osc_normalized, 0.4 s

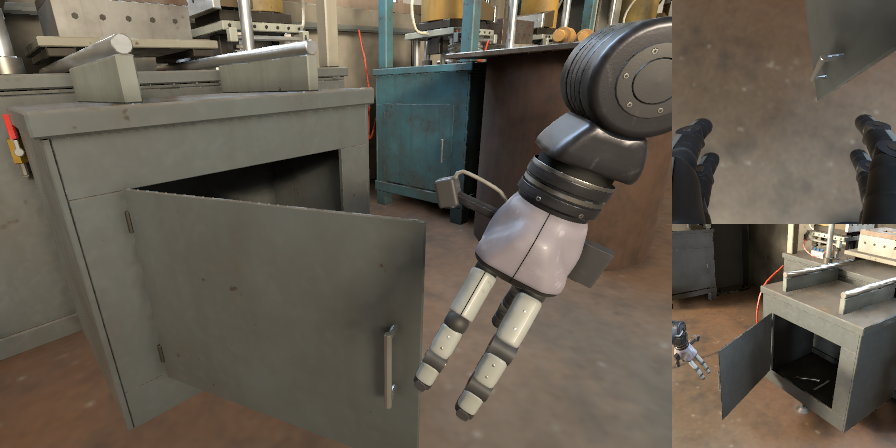R 440 -566 504, 16 -31 -94, -95 -30 -6, 126, tips 18 -74 147, 18 74 147, -18 74 147, -18 -74 147. Camera 731 -408 742, -61 -72 -34, -75 66 -5

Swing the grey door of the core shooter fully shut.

[0.294, -0.395, 0.070, -0.248, 0.119, 0.285, -1.00, 0.000, 0.000, 0.000, 0.000, 0.000, 0.000, 0.000, 0.000, 0.000, 0.000, 0.000, 0.000]
